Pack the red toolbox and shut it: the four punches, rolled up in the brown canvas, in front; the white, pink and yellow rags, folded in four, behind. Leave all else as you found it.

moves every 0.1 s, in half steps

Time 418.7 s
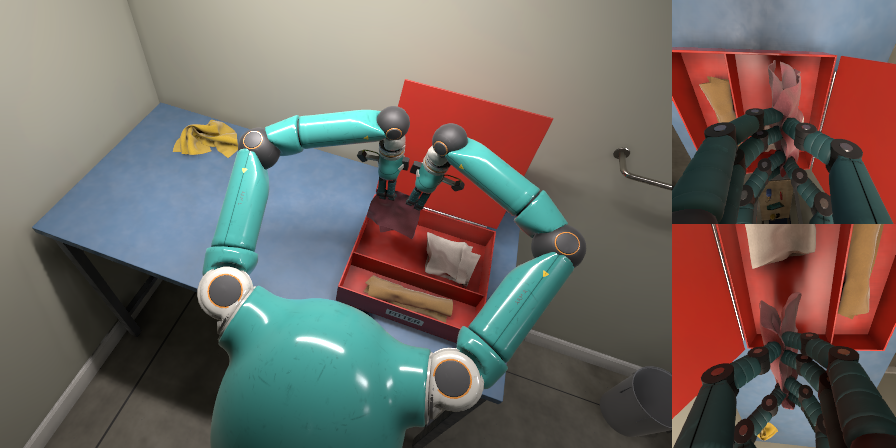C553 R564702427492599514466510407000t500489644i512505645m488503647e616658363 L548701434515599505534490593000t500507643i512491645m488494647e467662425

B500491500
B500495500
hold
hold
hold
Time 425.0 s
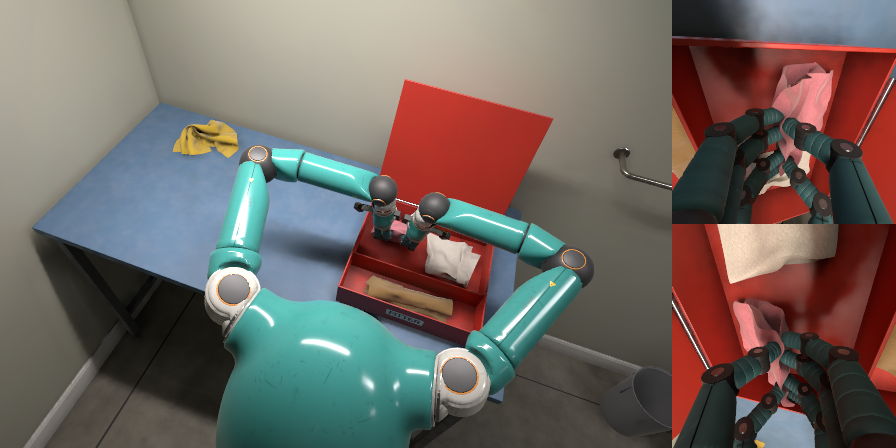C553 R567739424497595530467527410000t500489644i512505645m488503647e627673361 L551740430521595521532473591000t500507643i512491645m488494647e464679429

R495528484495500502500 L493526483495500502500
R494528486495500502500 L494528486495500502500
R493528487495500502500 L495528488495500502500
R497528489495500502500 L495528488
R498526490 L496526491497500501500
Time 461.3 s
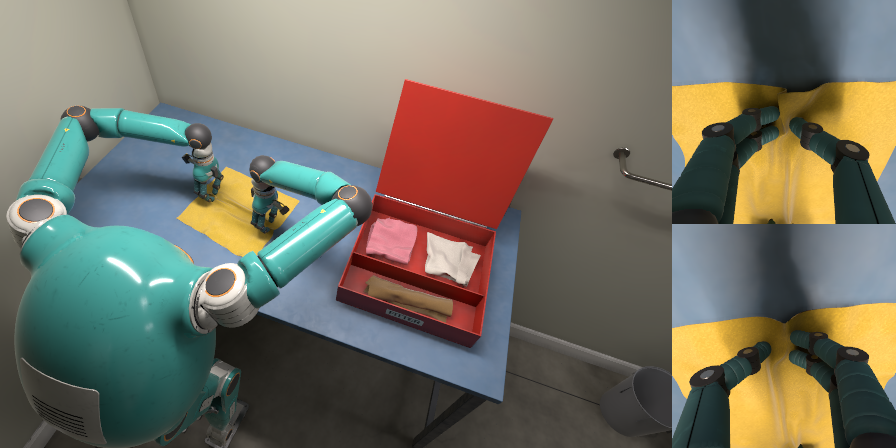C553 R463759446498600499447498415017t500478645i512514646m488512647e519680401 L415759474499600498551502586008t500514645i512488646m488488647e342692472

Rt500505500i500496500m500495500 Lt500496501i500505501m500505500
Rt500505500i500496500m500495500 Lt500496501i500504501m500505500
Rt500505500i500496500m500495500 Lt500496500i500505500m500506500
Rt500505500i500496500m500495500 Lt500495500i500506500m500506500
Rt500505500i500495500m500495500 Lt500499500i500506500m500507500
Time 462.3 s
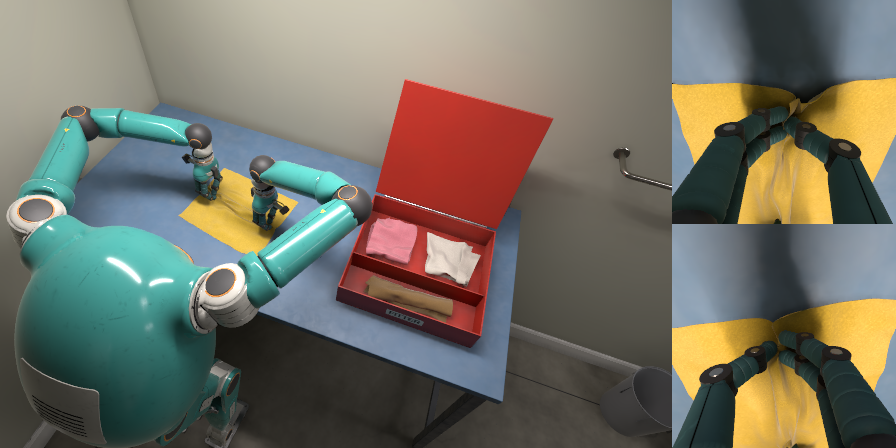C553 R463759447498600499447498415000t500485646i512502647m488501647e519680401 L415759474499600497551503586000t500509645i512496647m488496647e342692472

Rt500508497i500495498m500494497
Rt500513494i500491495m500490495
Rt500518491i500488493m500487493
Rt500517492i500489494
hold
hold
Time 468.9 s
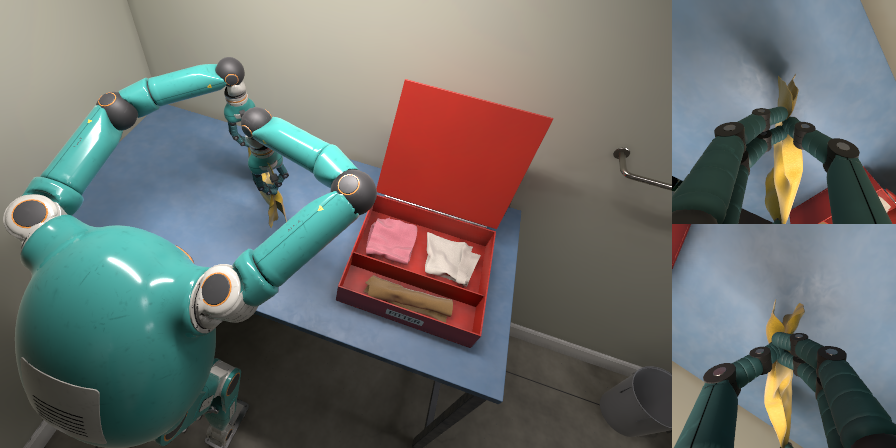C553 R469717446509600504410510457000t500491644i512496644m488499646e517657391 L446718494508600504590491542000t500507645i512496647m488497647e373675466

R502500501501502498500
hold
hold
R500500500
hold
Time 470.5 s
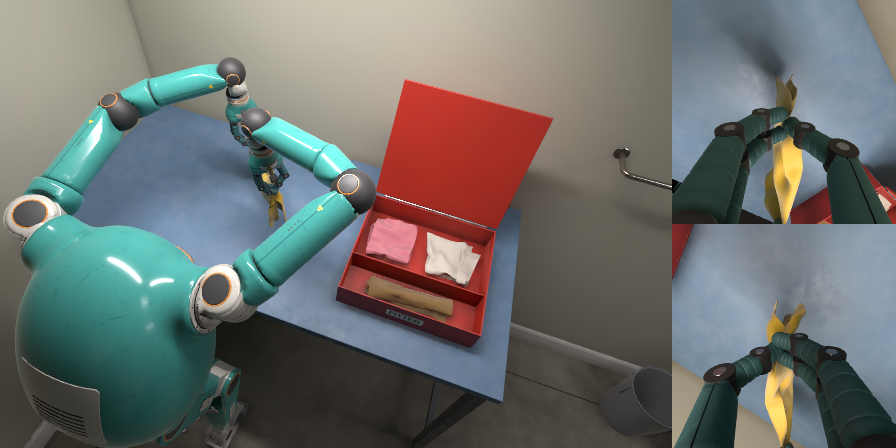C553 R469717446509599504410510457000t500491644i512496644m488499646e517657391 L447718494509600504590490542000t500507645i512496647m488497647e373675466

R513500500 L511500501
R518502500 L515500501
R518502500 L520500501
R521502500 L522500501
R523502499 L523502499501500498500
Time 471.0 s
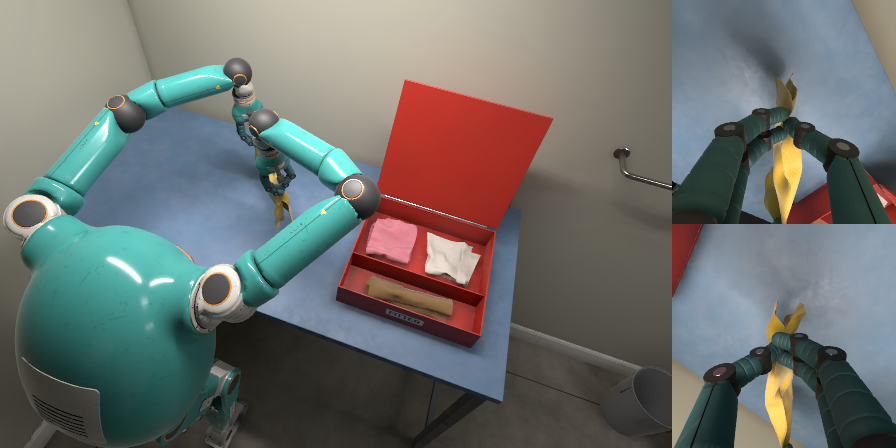C553 R474718446509599505410510458000t500491644i512496644m488499646e519658389 L452718494510599504590489542000t500507645i512496647m488497647e378675464

R525502500501500498500 L523502499
R525502500 L526502498501500498500
R527504496501500498500 L528504499
R530506495502500496500 L530506495502500496500
R530510495 L531510494503500495500
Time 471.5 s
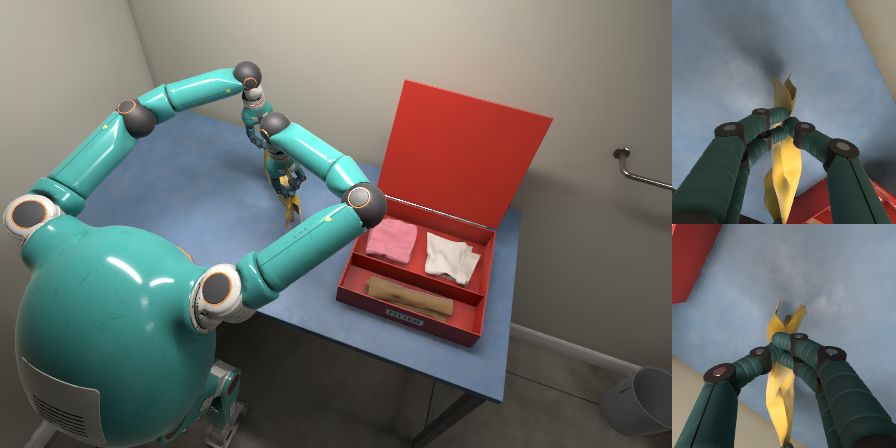C553 R482719445511599506410513458000t500491644i512496644m488499646e522660385 L459719494512599506590487542000t500507645i512496647m488497647e385676461

R526516494503500495500 L526514494503500495500
R510522494502500492500 L510522494504500493500
R493526492502500492500 L493526492504500493500
R480524491504500493500 L479524493504500493500
R474520489505500491500 L473520490503500490500
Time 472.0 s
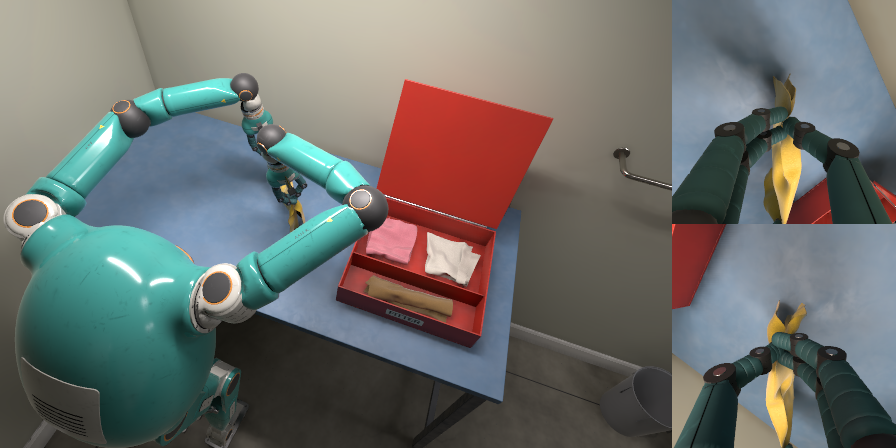C553 R482725443518598508411520458000t500491644i512496644m488499646e523661384 L459725492518598509589480541000t500507645i512496647m488497647e379679464

R469516486505500491500e486488518 L469516486503500490500e432504525
R466514484505500491500 L466514484503500490500
R464512483505500491500 L464514483503500490500
R464514483504500493500 L464516483504500493500
R466512484504500493500 L466512484503500495500
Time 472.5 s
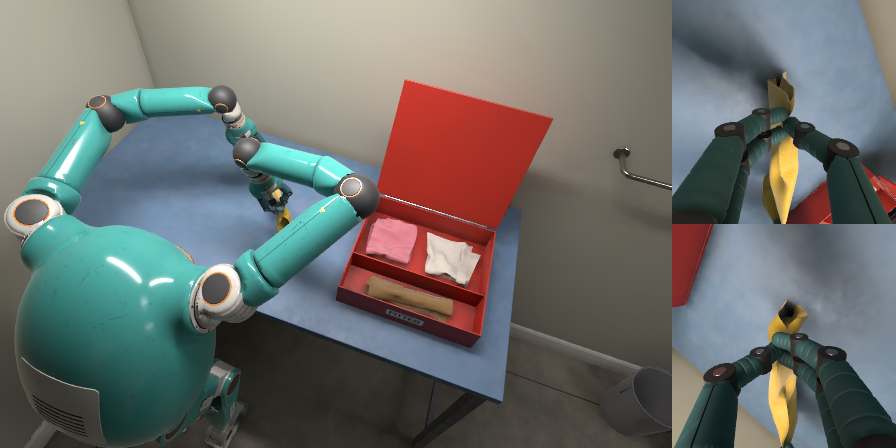C553 R473729439526596512413528459000t500491644i512496644m488499646e519659390 L450729487526596513587471540000t500507645i512496647m488497647e362681470

R466512484503500495500 L466512484501500494500
R466514484501502494500 L465514486501500494500
R466514484501500494500 L465514486503500495500
R470516484502500496500 L467516485502500496500
R470518484502500496500 L469518486502500496500
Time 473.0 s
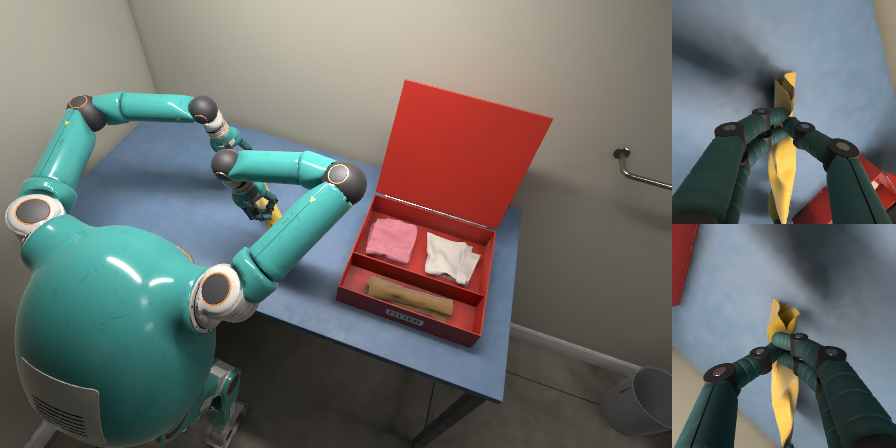C553 R464733434531594514415534460000t500491644i512496644m488499646e513658398 L441733483531594515585466540000t500507645i512496647m488497647e349683471

R472520485 L471520487
R473522488501500498500 L473522488499500497500
R474526489501500498500 L474526489499500497500
R476526490502500496500 L476526490501500498500
R476526490e472500526 L476526490501500498500
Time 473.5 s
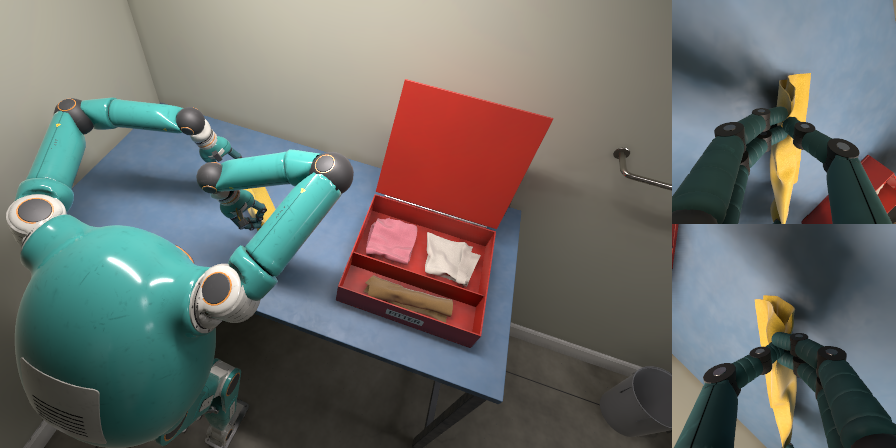C553 R456739431533593516416537460000t500491644i512496644m488499646e506659406 L434739480533593516584463540000t500507645i512496647m488497647e340686471

R479526489e474502523 L478528490
R481526490e480508521 L480526491501500498500
R482526491e482516522 L482526491
R481524492 L482526491
R483524493 L483526493
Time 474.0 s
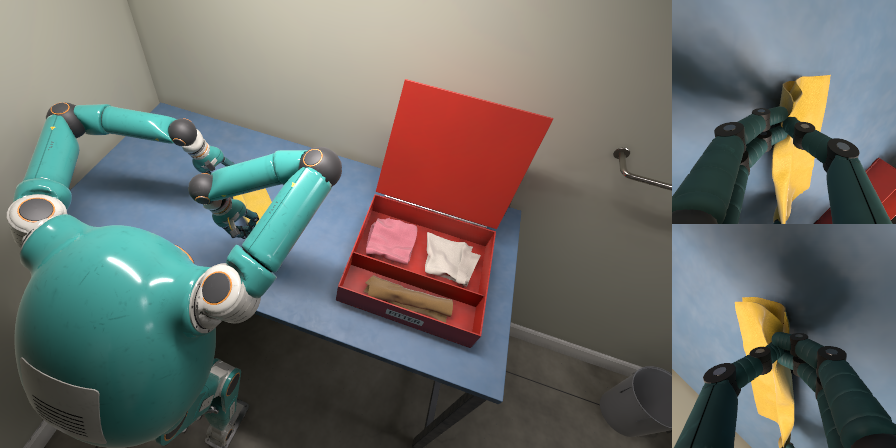C553 R451746429533593516416537461000t500491644i512496644m488499646e500662412 L428746478534593516584462539000t500507645i512496647m488497647e334689471

R486524492 L485524494
R488522493 L488522493
R488522493 L488522493
R488520493 L488520496
R489518494 L490518497
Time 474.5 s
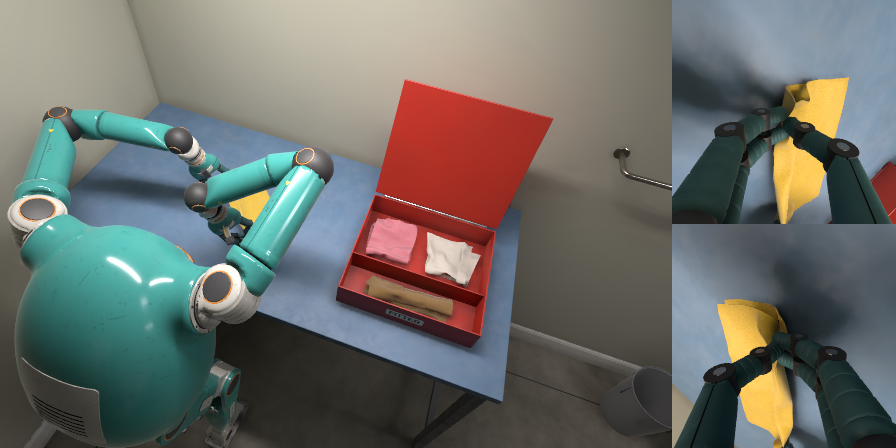C553 R448752427534593516416537461000t500491644i512496644m488499646e496666416 L425752476534593516584462539000t500507645i512496647m488497647e331692470

R490516497499500502500 L491516495499500502500
R493516496 L493514496
R495512497499500502500 L495512497499500502500
R496506498 L496508498499500502500
hold
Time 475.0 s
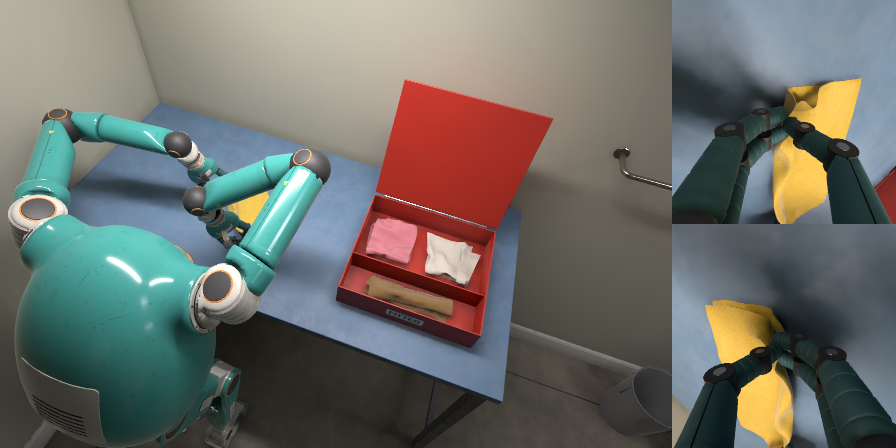C553 R446755426532593515416536460000t500491644i512496644m488499646e495668418 L423755475533593515584464540000t500507645i512496647m488497647e330694470

hold
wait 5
R498502499499500502500t500509496i500497498m500492495 L496500498499500502500t500487494i500510495m500510495
R496502500498500504500t500499499i500509501m500505499 L495500497497500505500t500499498i500498498m500498498
R494502499497500505500t500488501i500522502m500519500 L493500496497502505500t500513500i500485500m500484499
R493502496t500483502m500523501 L493500496497502505500t500518500i500481500m500480499
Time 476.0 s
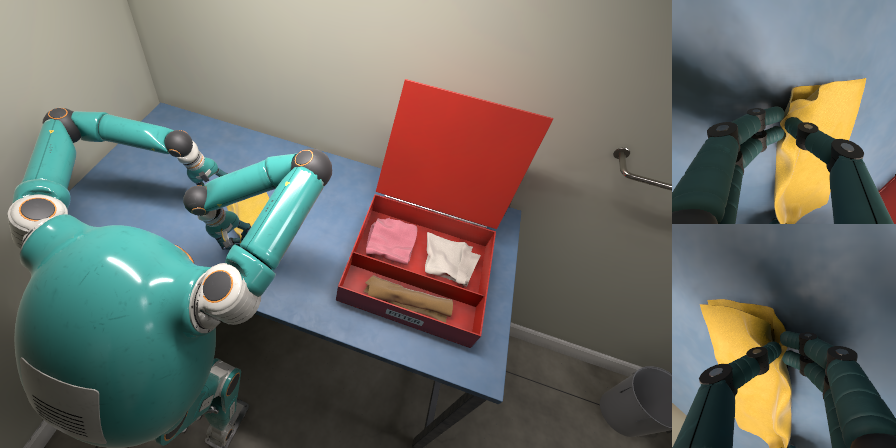C553 R445755426530594514415533460007t500485644i512509645m488510646e496669418 L422755475530594514586467540007t500513645i512488646m488489646e330693470

R491502495497500505500t500485502i500520502m500520501 L491500495497500505500t500517501i500483501m500482501
R489502494497500505500t500493501m500511500 L491500495497500505500t500508500i500491500m500491500
R491500495499500506500m500504500 L491502495499500506500i500497500m500497500
R491500495497500505500 L491502495499500506500
R491500495497500505500 L491500495497500505500
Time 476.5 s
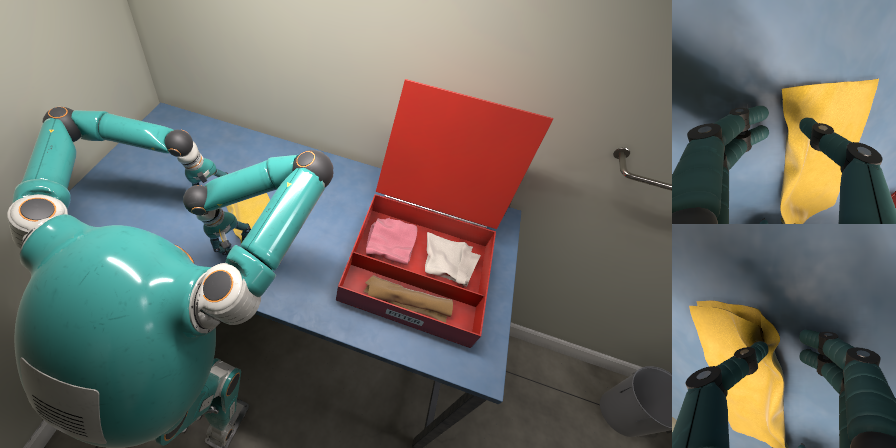C553 R443756425525596512413528459032t500475645i512524647m488524647e496670418 L420756473525596512587472540031t500525645i512476647m488477646e331693470

R490502497497500505500 L490500497497500505500
R491502495497500505500 L490502497497500505500
R493502496497500505500 L491502495497500505500
R493500496498500504500 L493500496498500504500
R493500496498500504500 L495500497498500504500
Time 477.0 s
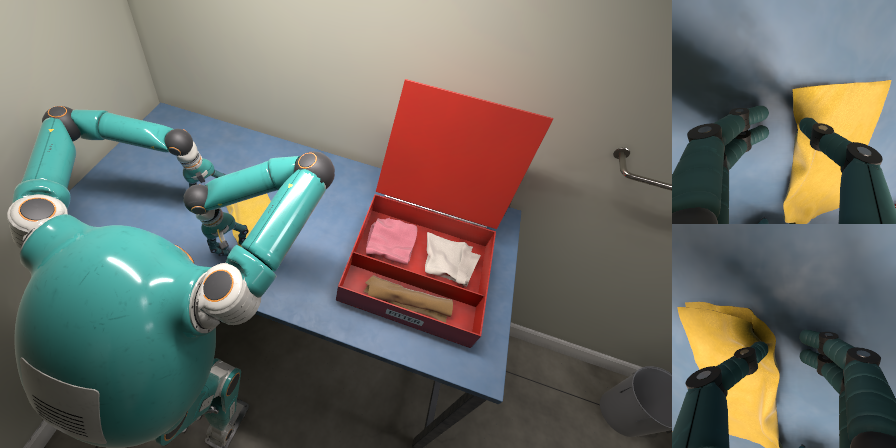C553 R440756424521597510412523459032t500475645i512524647m488524647e497671418 L417756472521597510588477541031t500525645i512476647m488477646e331692470

hold
hold
hold
R500486500500500504500t500496500i500504500m500504500e510486490 L498488499498498504500t500504500i500496500m500496500
R501474503499500506500e518480483 L498474499499498506500
R503464504496500507500t500497500i500503500m500503500e523480478 L501464498498498508500
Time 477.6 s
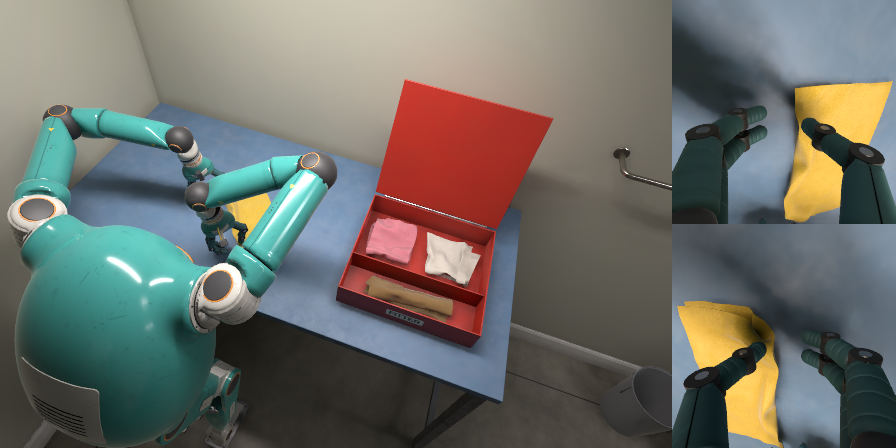C553 R440753424518598509411520458038t500472645i512527647m488527647e499669416 L417753472518598509589480542037t500528645i512474647m488474646e332690471

R504462502495498509500e525480475 L501460498496498507500
R505462503495496509500 L500462500495496509500e513472500
R507464504496496507500 L500464500495496509500
R509474505496494507500 L501474498496494507500
R510482507497492505500 L500482496496492507500
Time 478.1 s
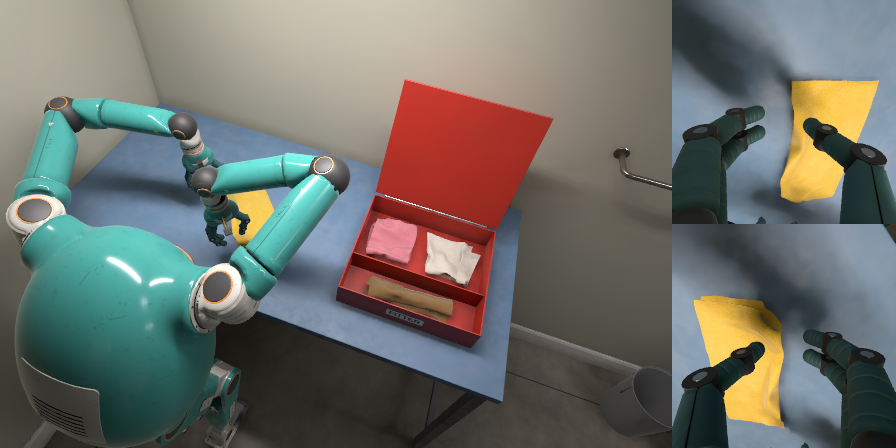C553 R441744424510599506412512455040t500471645i512528647m488528647e506665409 L417744472511599505588488546039t500529645i512472647m488473646e336684471

R514486512497488505500 L500486496497488505500
R521488516497484505500 L499488493497484505500
R525488520497480505500 L501488489497480505500
R528488524495476504500 L503488486497476505500
R532490529496472503500 L506490485497472505500
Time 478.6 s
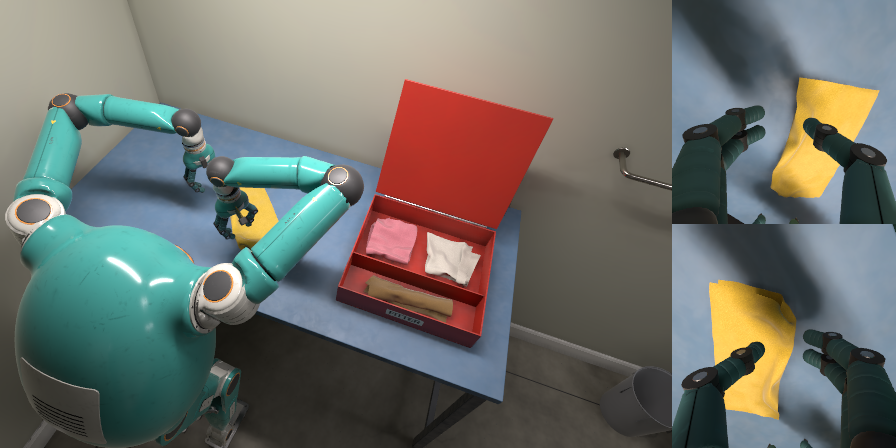C553 R447740429504600504420506440040t500471645i512528647m488528647e513666403 L417740469505600504580493560039t500529645i512472647m488473646e339682471

R535492532498470504500 L507492483495468504500
R535492537496466503500 L508492481496466503500
R532492538496464503500 L511492479496464503500
R529492538497462501500 L512494477496464503500
R527496539497462501500 L514496478496462503500
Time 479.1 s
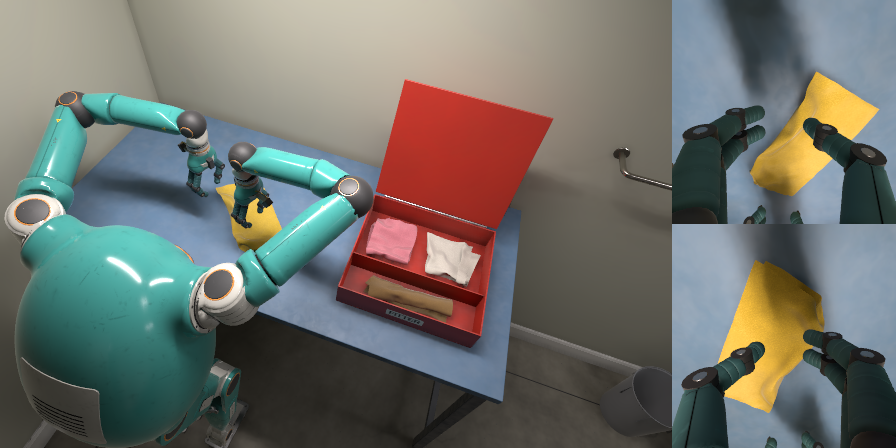C553 R456738439501600501443502418040t500471645i512528647m488528647e518669398 L419738464501600502557498582039t500529645i512472647m488473646e344680471

R523498537499462502500 L514498478496464503500
R518498534499464502500 L513498480497464501500
R513498532498466499500e495504509 L512498482497466501500
R507500529498468499500e493498510 L512500482497468501500
R506500526498468499500e492502511 L512500482497470501500
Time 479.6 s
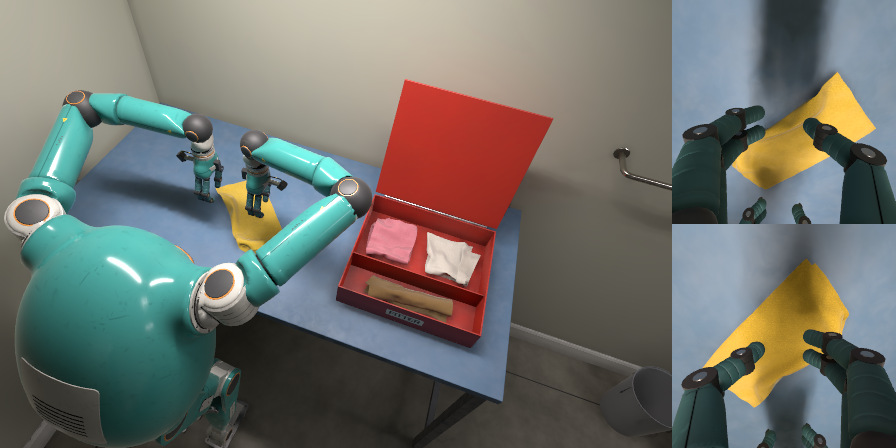C553 R460738448500600499473499404040t500471645i512528647m488528647e517671400 L423738458499600499527501596039t500529645i512472647m488473646e349679471

R506500526500470500500 L514500482498470499500
R505500525499470502500 L515500485498470499500
R501500523497470501500 L515500485497470501500
R500500521498472499500 L514500487497472501500e515490497
R500502521500474500500 L514502487500474500500
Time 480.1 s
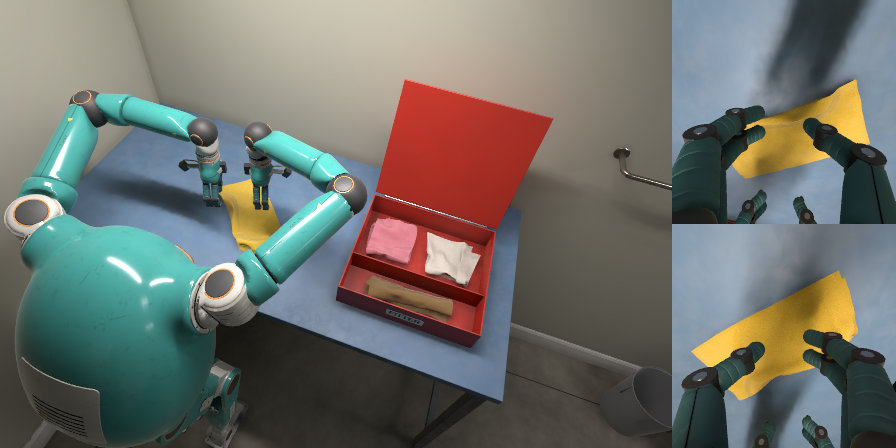C553 R461738454500600497501497400040t500471645i512528647m488528647e515673404 L427738454500600497499503600039t500529645i512472647m488473646e354677470

R499502520500474500500 L513502489500474500500
R498502517500474500500 L513502489498474499500
R496500516500476500500 L512500490498476499500
R497502514498478499500 L512502490500478500500
R496502512501480498500 L511502492500480500500
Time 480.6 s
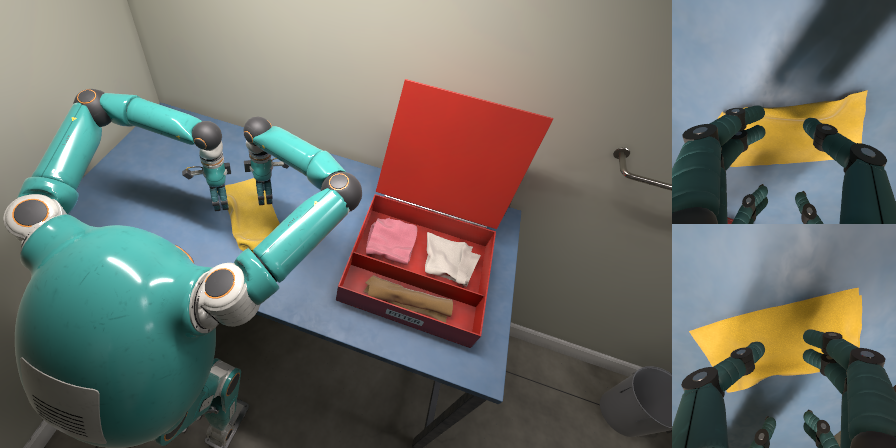C553 R461738459500600497524497403040t500471645i512528647m488528647e512675407 L430738451500600497476503597039t500529645i512472647m488473646e357676469

R495502509500480500500 L510502494498480499500
R495502509500482500500 L508502493498482499500
R495502509500484500500 L508504493500484500500
R496502507500486500500 L507502495500486500500
R497502505500488500500 L506502497500488500500
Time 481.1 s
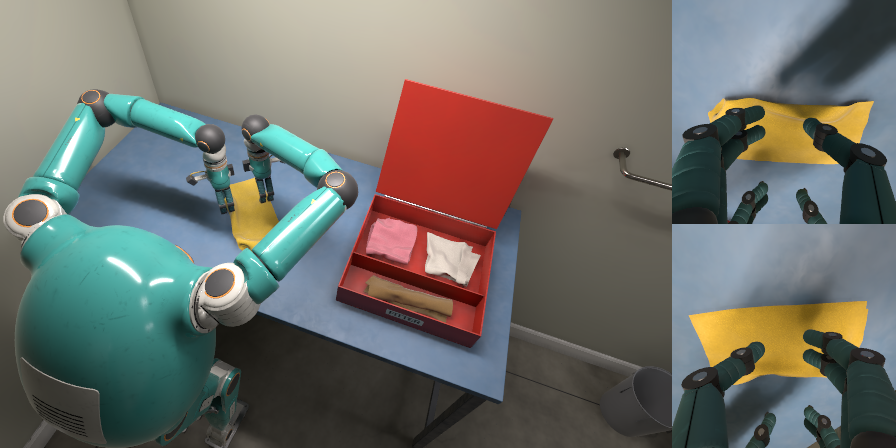C553 R460739461501600497539497408040t500471645i512528647m488528647e511676409 L433739449501600497460503592039t500529645i512472647m488473646e360676469

hold
R499500502500498500500 L500500500500498500500
hold
hold
R498520499498500504500 L507518504502500496500
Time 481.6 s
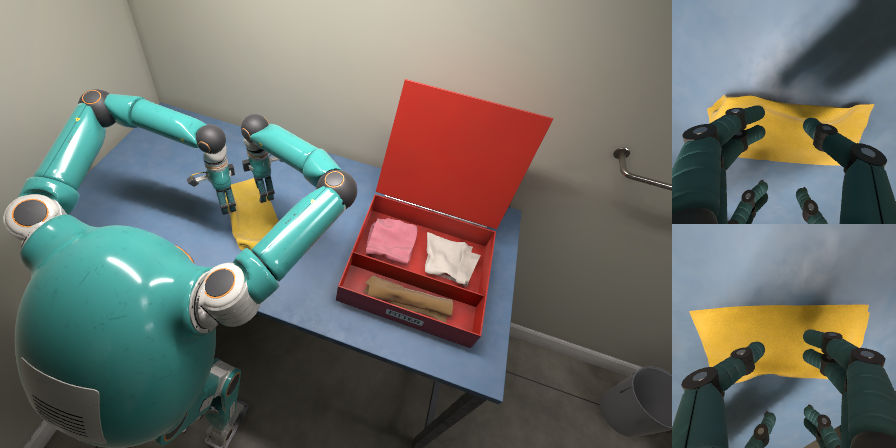C553 R459739462501600497542497409040t500471645i512528647m488528647e510676410 L433739449502600497457503590039t500529645i512472647m488473646e360676469

R496538500497502505500 L516538508504502493500
R494548499496502507500 L518548512503502490500
R494544499497502510500 L518546512503502490500
R494546499497502510500 L517546511503502490500
R494542499496502507500 L518540509505502491500
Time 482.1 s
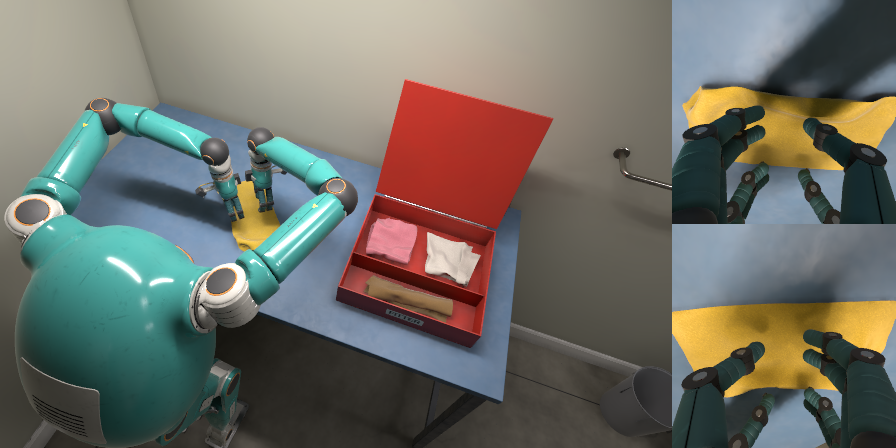C553 R458752461493600493541497409040t500471645i512528647m488528647e512684410 L438752452510600500459504591039t500529645i512472647m488473646e360683470

R496526500497502505500 L511526508
hold
R500500500 L500500500
hold
R500502500
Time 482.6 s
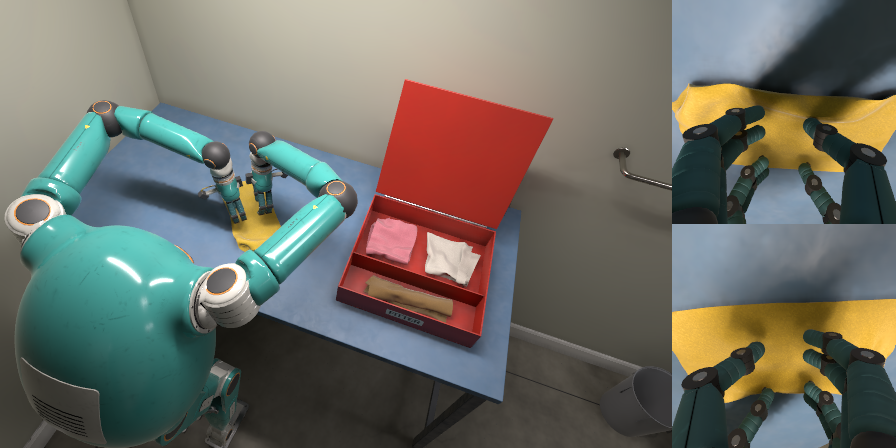C553 R457754461491599493540497408040t500471645i512528647m488528647e512686410 L439754453511599501460503591039t500529645i512472647m488473646e361685470

R500508500 L500508500
R500516500e500502500 L500516500501500498500
R500520500e500502500 L500520500
R500520500 L500520500
R500522500 L501520498
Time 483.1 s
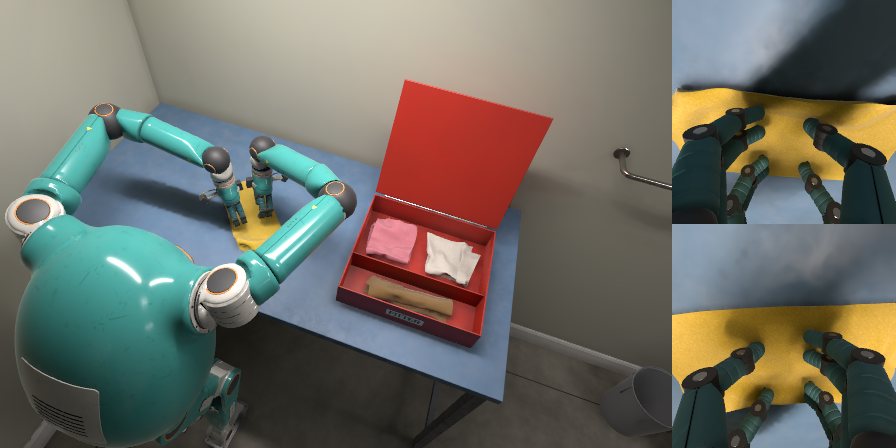C553 R457758461491599492540496408040t500471645i512528647m488528647e511687411 L439758453512599502460503591039t500529645i512472647m488473646e361688471

R500520500 L501520498498500499500
L500512500
R501512498
Lt500500501
hold
Rt500503501i500496501m500496500 Lt500497501i500504500m500504500
Rt500504501m500495500 Lt500496500i500505500m500505500
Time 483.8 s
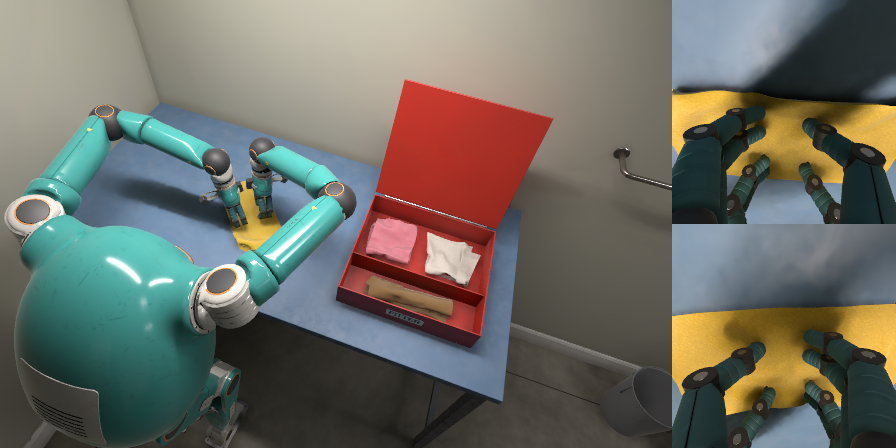C553 R457759461492599493540497408037t500473645i512527646m488526647e511688411 L439759453512599502460503591036t500527645i512474646m488474646e361689471

Ri500496500m500495500 Lt500496500
Rt500505500i500495500m500495500 Lt500496500i500505500m500505500
Rt500505500m500495500 Lt500496500m500505500
Rt500505500i500496500m500495500 Li500504500m500505500
Rt500505500i500496500m500495500 Lt500497500i500504500m500505500
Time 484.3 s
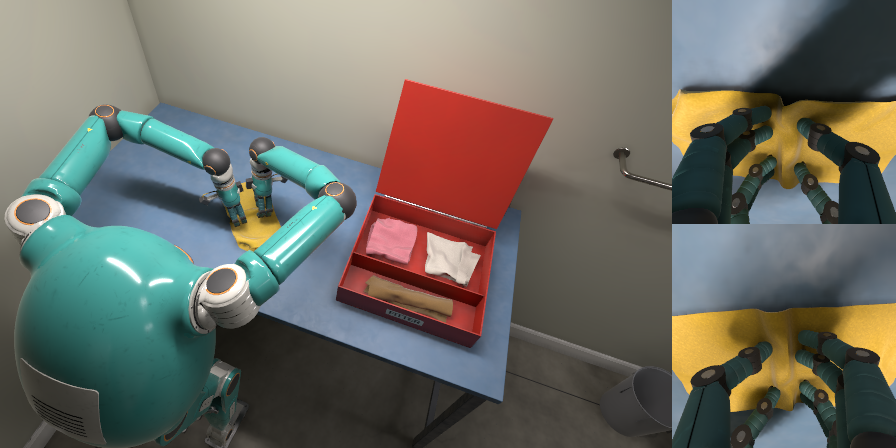C553 R457759461491599493540497408023t500480645i512522646m488519647e511688411 L439759453512599501460504591024t500522645i512480646m488482646e361689471

Rt500504500m500495500 Lt500497500i500504500m500505500
Rt500504501i500497501m500495500 Lt500497501i500504501m500505500
Rt500503501i500497501m500495500 Lt500497501i500504501m500505500
Rt500504501i500497501m500495500 Lt500497501i500504501m500505500
Rt500504500i500496501m500495500 Lt500496500i500505500m500505500
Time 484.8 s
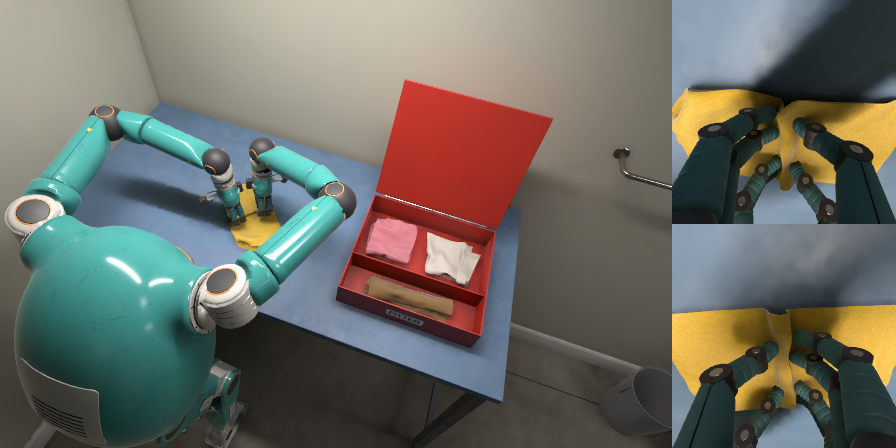C553 R457759461492599493540497408010t500487645i512517646m488512647e511688411 L439759453512599501460504591013t500517645i512485647m488489647e361689471

Rt500504500m500495500 Lt500496500i500505500m500505500
Rt500504501i500497501m500494500 Lt500496500i500505500m500505500
Rt500504501i500496501m500494500 Lt500496500i500505500m500505500
Rt500499500m500493500 Lt500496500i500504500m500506499
Rt500499499i500495500m500492499 Lt500496500i500504500m500506499
Rt500505498i500498499m500495498 Lt500496501i500504501m500506500
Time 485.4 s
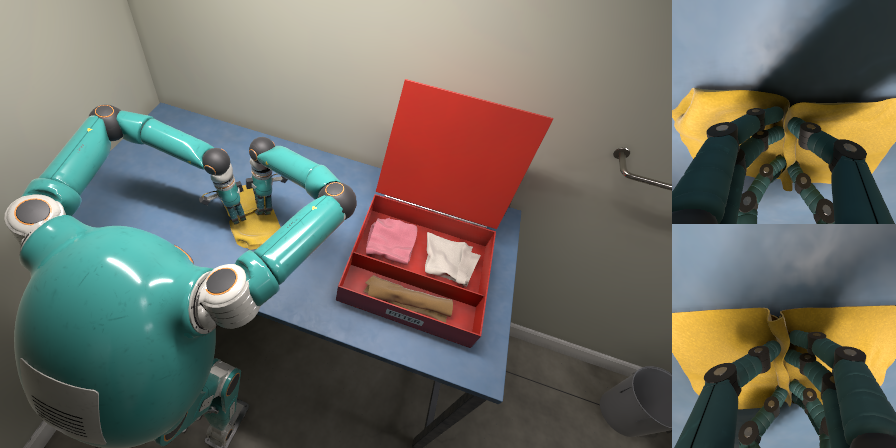C553 R457759461492599493540497408005t500487646i512513647m488506648e511688411 L439759453512599501460504591002t500512645i512492646m488494647e361689471

Rt500512496i500494498m500493496 Lt500501500
Rt500518493i500491496m500489494 Li500505500
Rt500518492i500490496m500487493 Li500506500m500505498
Rm500487494
Lt500496498i500501499m500506497
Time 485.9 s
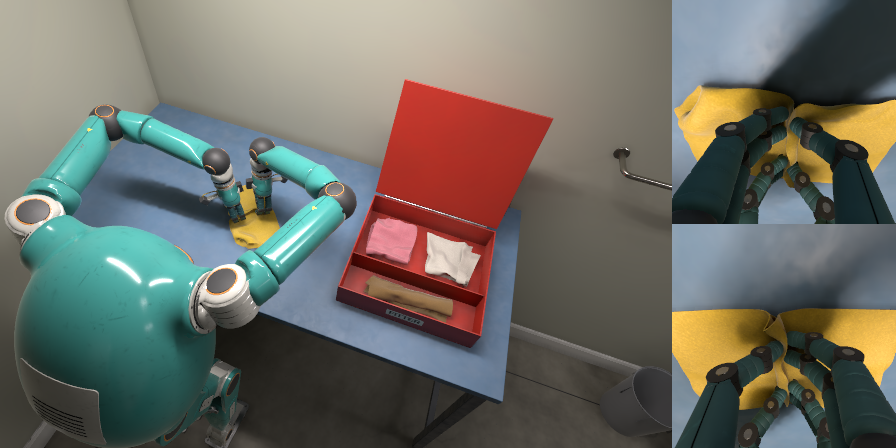C553 R457759461491599493540497408000t500491645i512510645m488506647e511688411 L440759453513599501460504591001t500515646i512497647m488497648e361689471

Lt500490496i500504497m500510495
Lt500484493i500508495m500513493
Lt500484493i500510495m500514493
hold
Li500509496
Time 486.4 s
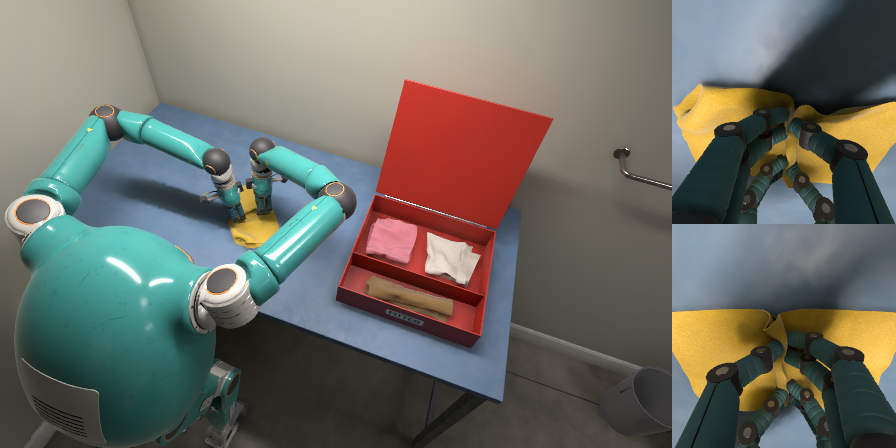C553 R457759461491599493540497408000t500491645i512510645m488506647e511688411 L440759453513599501460504591000t500513645i512498645m488498647e361689471

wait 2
R503502499 L497500501
R503494499 L497490501
R503482499 L500478500
R501470498 L500470500t500486494
R500464500 L500464500
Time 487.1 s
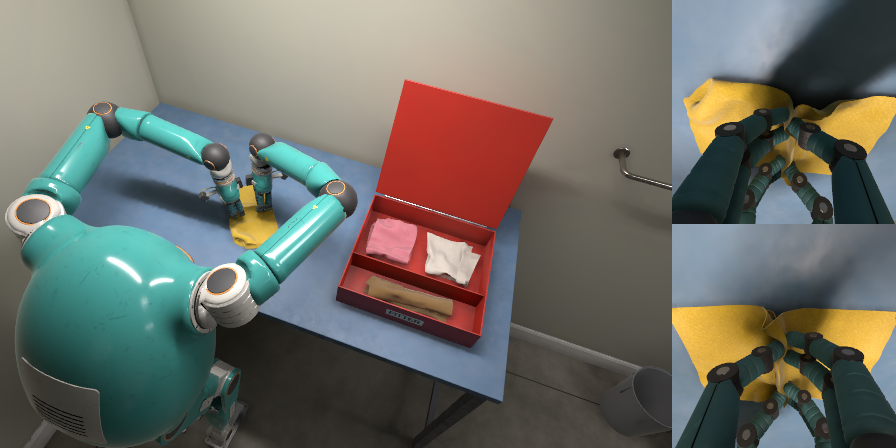C553 R457754461491599493540497408000t500492645i512509645m488506647e512686410 L439754453512599501460504591000t500512645i512498645m488500646e360687471

R498462499 L500462500
R498460499 L500460500e497470496
R500458500499498502500 L500458500
R500454500 L500454500
R500454500 L500454500
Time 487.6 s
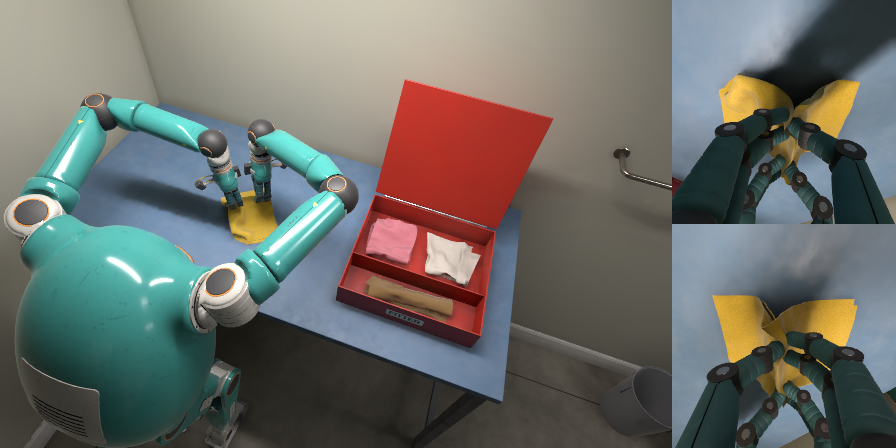C553 R457742461491599492541497409000t500492645i512509645m488506647e512681409 L439742453512599501460504591000t500512645i512498645m488500646e360680470

R500454500498502499500 L499454502
R500454500 L499454502500502500500
R500454500500502500500 L499454502
R501456498 L499456502500502500500
R500460500500504500500 L499458502500504500500
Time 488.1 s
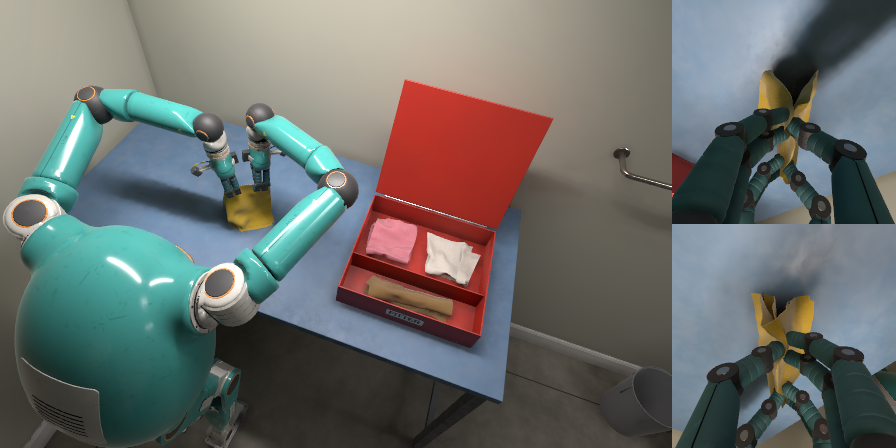C553 R457730461491599492539497408000t500492645i512509645m488506647e511675409 L439729453513599501461504592000t500512645i512498645m488500646e359673469

R500462500 L499462502
R500464500500502500500 L499466502500502500500
R500468500500502500500 L499468502500502500500
R500474500500504500500 L499474502500502500500
R500480500 L499480502500502500500
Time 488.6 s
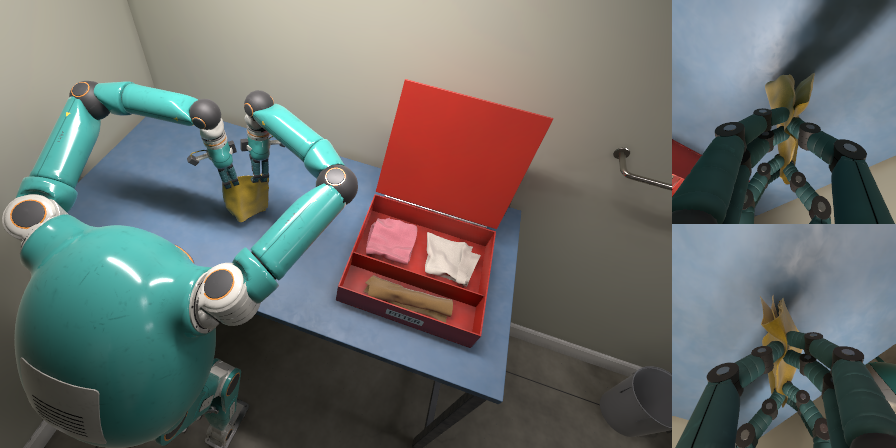C553 R457721461490599493536497407000t500492645i512509645m488506647e510671408 L439721454513599501463504593000t500512645i512498645m488500646e358669467

R502490501 L499488502
hold
R500500500
hold
hold
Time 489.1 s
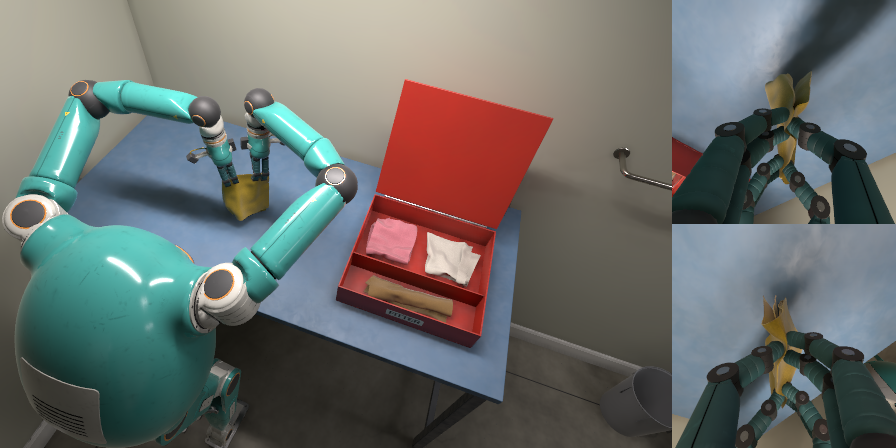C553 R457720461490599493536497407000t500492645i512509645m488506647e510670408 L439720454513599501464504593000t500512645i512498645m488500646e358668467

hold
hold
hold
hold
hold
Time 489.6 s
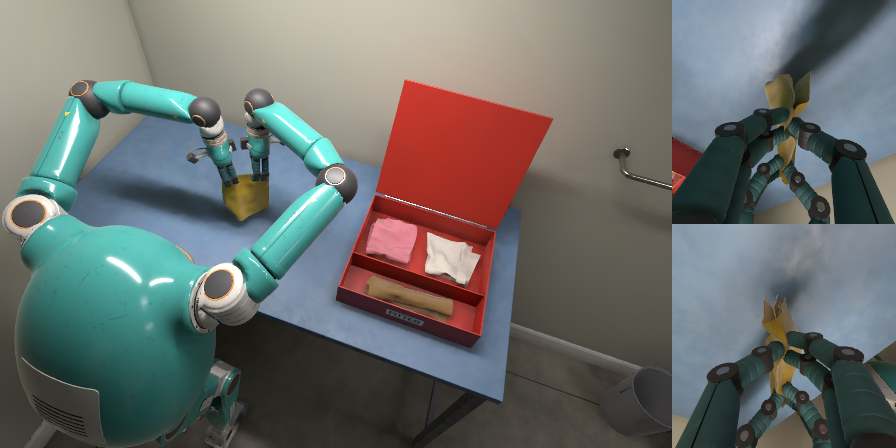C553 R457720461490599493536497407000t500492645i512509645m488506647e510670408 L439720454513599501464504593000t500512645i512498645m488500646e358668467

hold
hold
hold
hold
hold
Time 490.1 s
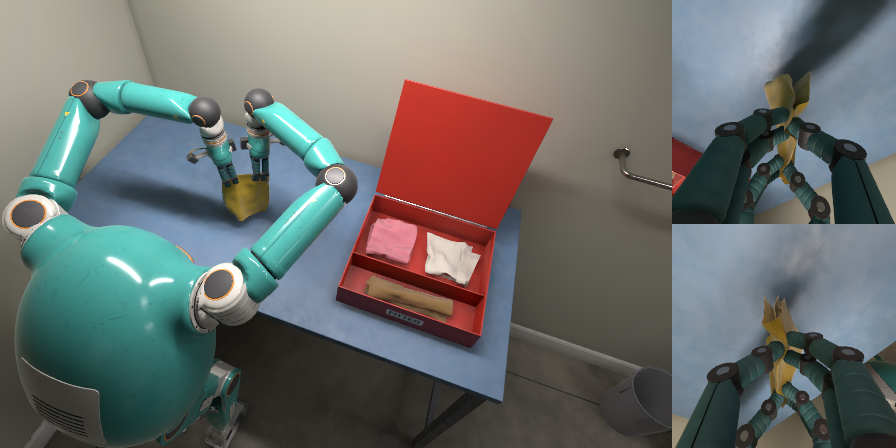C553 R457720461490599493536497407000t500492645i512509645m488506647e510670408 L439720454513599501464504593000t500512645i512498645m488500646e358668467

hold
hold
hold
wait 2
R499492502500506500500e497486496 L502494505502506501500
R501482503502512501500e497484496 L502484510504512502500
